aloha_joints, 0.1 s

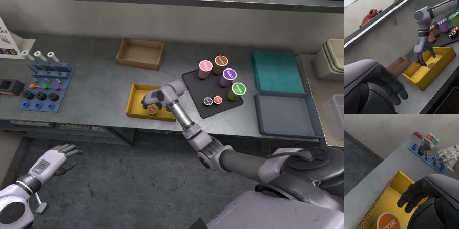R joints 16 -5 87 26 -74 -49, 545 -147 919, 5 6 -100, 67 74 8, 62, tips 15 6 125, 24 84 126, 5 83 126, -14 78 122, -39 97 106. L joints 5 33 119 72 -76 -37, 468 241 1079, 15 -26 -95, -48 83 -30, 30, tips 15 -24 124, 22 -70 126, 5 -69 126, -13 -70 121, -33 -70 109. Torso joints 598. Base. Head -36 69. Camera 205 -33 1685, 29 -21 -93, -59 -81 0
[0.090, 0.571, 2.083, 1.265, -1.330, -0.648, 0.31, 0.015, -0.024, 0.124, 0.022, -0.070, 0.126, 0.005, -0.069, 0.126, -0.013, -0.070, 0.121, -0.033, -0.070, 0.109, 0.272, -0.081, 1.520, 0.452, -1.298, -0.847, 0.65, 0.015, 0.006, 0.125, 0.024, 0.084, 0.126, 0.005, 0.083, 0.126, -0.014, 0.078, 0.122, -0.039, 0.097, 0.106, 0.598, 0.000, 0.000, 0.000, -0.632, 1.200]

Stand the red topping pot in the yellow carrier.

[0.089, 0.571, 2.085, 1.264, -1.329, -0.647, 0.31, 0.015, -0.024, 0.125, 0.022, -0.069, 0.126, 0.005, -0.069, 0.125, -0.013, -0.070, 0.121, -0.033, -0.071, 0.109, 0.179, -0.004, 1.690, 0.449, -1.313, -0.697, 0.70, 0.015, 0.005, 0.125, 0.024, 0.088, 0.126, 0.005, 0.087, 0.126, -0.014, 0.088, 0.122, -0.040, 0.099, 0.105, 0.598, 0.000, 0.000, 0.000, -0.632, 1.200]
